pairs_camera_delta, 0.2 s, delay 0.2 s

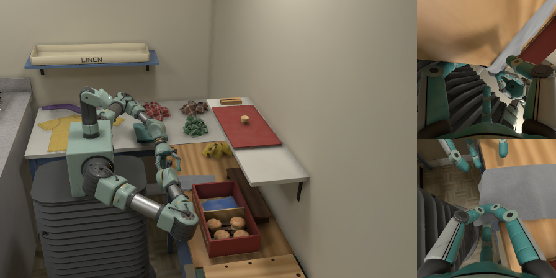R -181 223 1934, -4 26 97, 85 51 -10, 0, tips 0 -6 148, 7 2 148, -9 6 150. L -195 165 2044, 30 90 -31, 93 -35 -10, 79, tips 0 48 147, 41 -24 146, -41 -23 147. Base. Camera 1156, 4 -87 -49

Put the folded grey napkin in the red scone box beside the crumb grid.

R: grip=+33 thumb thumb_x=+0 thumb_y=+24 thumb_z=-16 index index_x=-30 index_y=-15 index_z=-25 middle middle_x=+34 middle_y=-21 middle_z=-27 | L: position x=+13 y=+15 z=-16 rotation rx=-3.4 ry=+0.3 rz=-1.6 grip=+1 thumb thumb_x=+0 thumb_y=+0 thumb_z=-1 index index_x=+0 index_y=+0 index_z=+0 middle middle_x=-1 middle_y=+0 middle_z=+0 | base forward=+0 left=+0 turn_left=+0.0
